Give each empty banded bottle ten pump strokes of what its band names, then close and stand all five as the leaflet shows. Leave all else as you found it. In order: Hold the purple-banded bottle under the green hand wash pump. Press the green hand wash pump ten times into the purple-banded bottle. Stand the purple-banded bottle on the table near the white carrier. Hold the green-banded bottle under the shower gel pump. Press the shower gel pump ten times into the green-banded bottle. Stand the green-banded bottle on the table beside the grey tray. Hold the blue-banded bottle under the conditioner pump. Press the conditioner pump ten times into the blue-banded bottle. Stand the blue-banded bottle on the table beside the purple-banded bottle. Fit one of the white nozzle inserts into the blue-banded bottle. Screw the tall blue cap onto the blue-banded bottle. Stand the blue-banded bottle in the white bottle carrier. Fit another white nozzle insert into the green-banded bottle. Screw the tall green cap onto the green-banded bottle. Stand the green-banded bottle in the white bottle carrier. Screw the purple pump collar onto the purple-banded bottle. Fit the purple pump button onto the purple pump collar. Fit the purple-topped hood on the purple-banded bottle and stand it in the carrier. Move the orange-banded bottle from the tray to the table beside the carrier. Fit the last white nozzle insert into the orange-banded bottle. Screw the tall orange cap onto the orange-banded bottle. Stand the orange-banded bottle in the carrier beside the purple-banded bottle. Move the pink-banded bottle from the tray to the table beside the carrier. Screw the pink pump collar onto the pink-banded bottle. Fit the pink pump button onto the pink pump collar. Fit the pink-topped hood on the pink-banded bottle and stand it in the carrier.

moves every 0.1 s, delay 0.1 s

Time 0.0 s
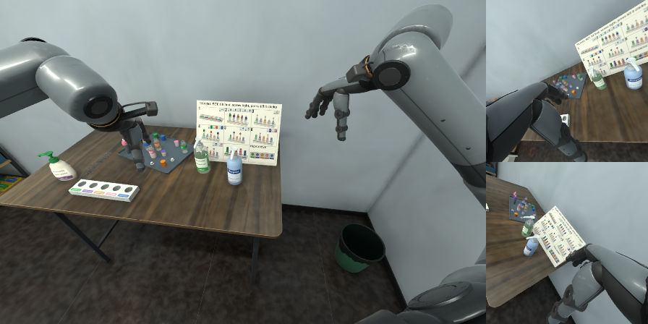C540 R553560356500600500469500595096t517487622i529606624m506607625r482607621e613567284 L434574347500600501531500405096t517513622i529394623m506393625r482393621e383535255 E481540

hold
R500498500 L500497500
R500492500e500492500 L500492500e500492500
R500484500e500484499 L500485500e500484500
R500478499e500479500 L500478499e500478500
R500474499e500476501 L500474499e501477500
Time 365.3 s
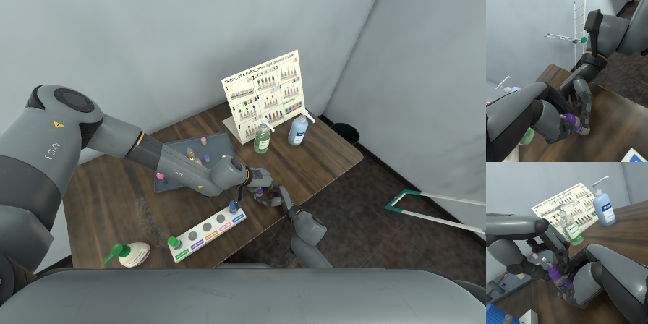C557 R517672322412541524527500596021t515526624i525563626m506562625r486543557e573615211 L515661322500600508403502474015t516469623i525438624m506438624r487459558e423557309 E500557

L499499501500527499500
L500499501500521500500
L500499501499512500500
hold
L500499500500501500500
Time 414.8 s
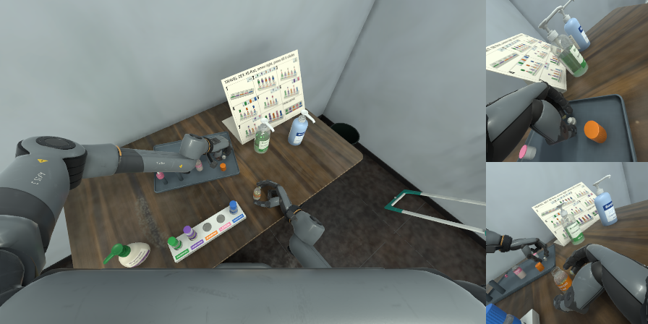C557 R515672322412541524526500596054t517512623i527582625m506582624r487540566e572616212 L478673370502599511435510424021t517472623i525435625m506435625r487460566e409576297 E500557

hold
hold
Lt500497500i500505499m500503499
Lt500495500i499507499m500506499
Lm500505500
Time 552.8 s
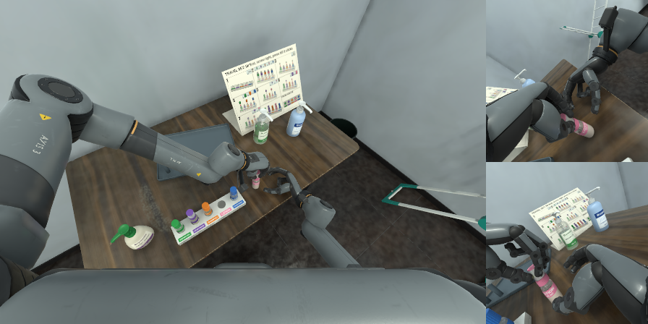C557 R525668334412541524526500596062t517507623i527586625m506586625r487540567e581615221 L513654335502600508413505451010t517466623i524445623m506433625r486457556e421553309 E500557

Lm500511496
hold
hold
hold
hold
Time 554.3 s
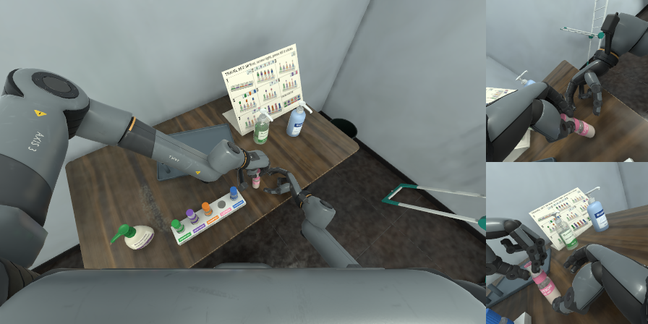C557 R525668334412541524526500596062t517507623i527586625m506586625r487540567e581615221 L514651335502600508413505451011t517466623i524444623m506433625r486457556e421550309 E500557

L489487484503521499500m500512495
L480494472503527498500t502486495i500504499m500513494
L471496460504535497500t502483494i500505499m500514494
L466495453505541497500t502481493i500506498m500514494
L470497457504537498500
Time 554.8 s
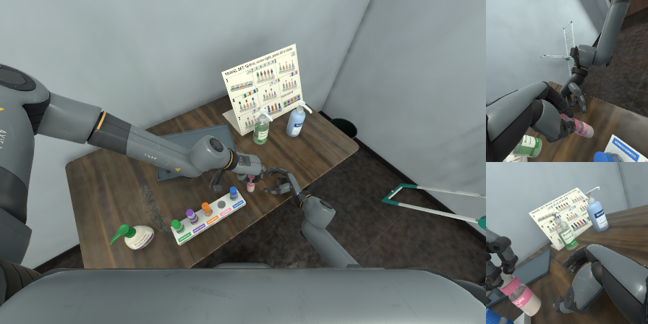C557 R525668334412541524526500596062t517507623i527586625m506586625r487540567e580615221 L505644323509599512401510494010t517466623i524445623m506434624r486457556e408546304 E500557

L477498468503527498500t502480493m500515494
L480498484501515499500
L479497497
L469496504
L461496507t501487496i500501500m500512496
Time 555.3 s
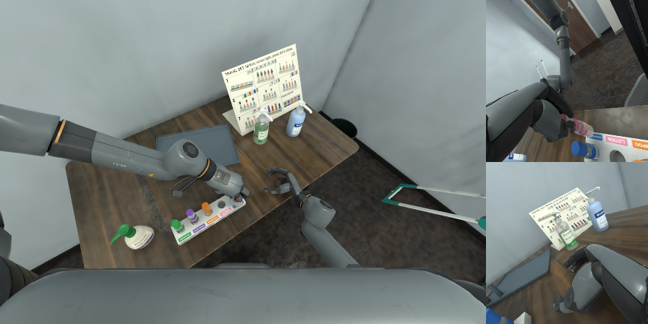C557 R525668334412541524526500596062t517507623i527586625m506586625r487540567e580615221 L492642310517598513407512536009t517466623i524446623m506434624r486457556e396544295 E500557

L467499506t501486495i500502499m500513495
L479504504t501484495i500503499
L491510503t501485495
L498514501t500487496i500502499m500512495
L500510500
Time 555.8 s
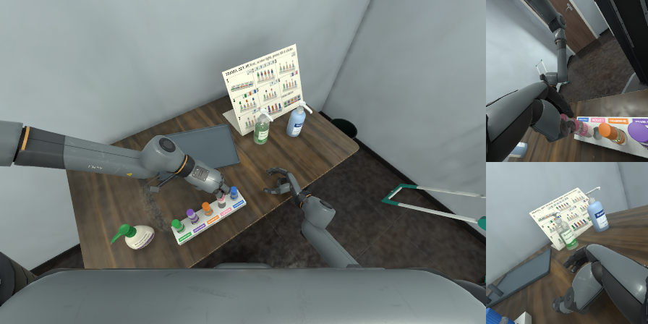C557 R526668334412541524526500596062t517507623i527586625m506586625r487540567e581615221 L478643313517598512407512536010t517466623i524445623m506434624r486457556e389543288 E500557

hold
hold
hold
hold
hold
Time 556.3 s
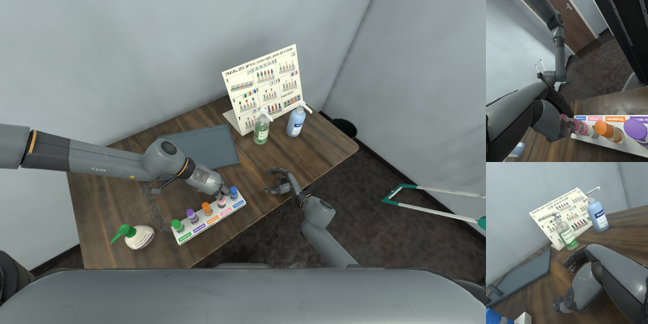C557 R526668334412541524526500596062t517507623i527586625m506586625r487540567e581615221 L477646313517598512407512536011t517467623i524445623m506434624r486457556e389545288 E500557

hold
hold
hold
L501503499500500502500
L501506498499500503500
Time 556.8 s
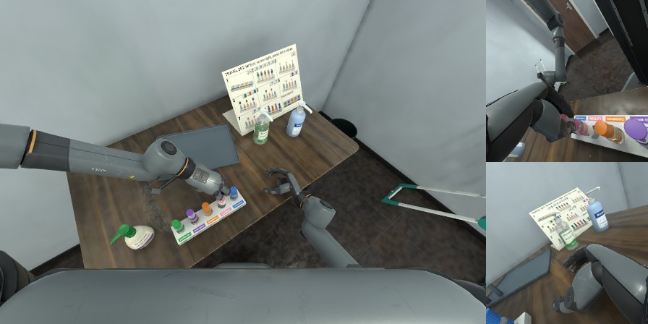C557 R526668334412541524527500596062t517507623i527586625m506586625r487540567e581615221 L477646312517598512407512536011t517467623i524445623m506434624r486457556e389545288 E500557

L501508498499500502500
L500509499
L500509499
L500508499
hold
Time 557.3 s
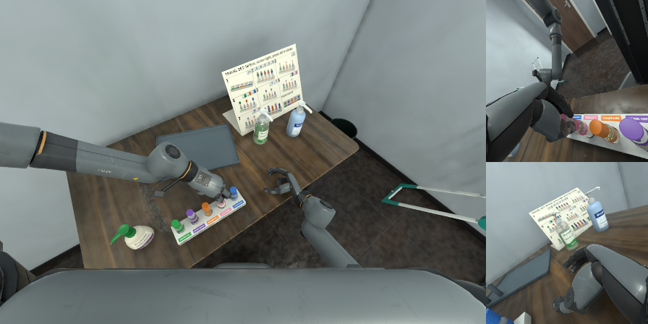C557 R525668334412541524527500596062t517507623i527586625m506586625r487540567e581615221 L478650312514598511407509536011t517467623i524445623m506434624r486457556e391547290 E500557

L500501500
hold
hold
hold
hold
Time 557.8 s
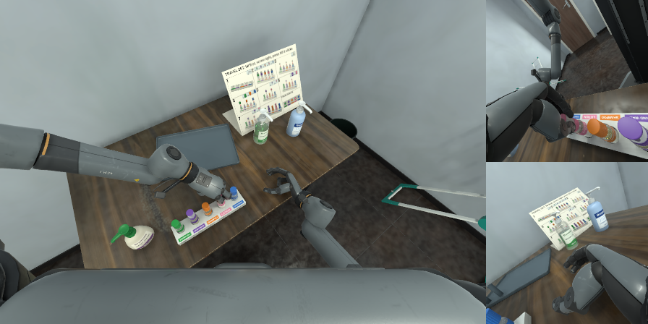C557 R525668334412541524526500596062t517507623i527586625m506586625r487540567e581615221 L478652312514598511407509536011t517467623i524445623m506434624r486457556e391548290 E500557

R506498498 L500503500i500501500m500513495
R512495495 L500506500
R511491491 L500506500
R506487485 L500506500t501490497m500510496
R499480473 Lt500497499i500501500m500503499
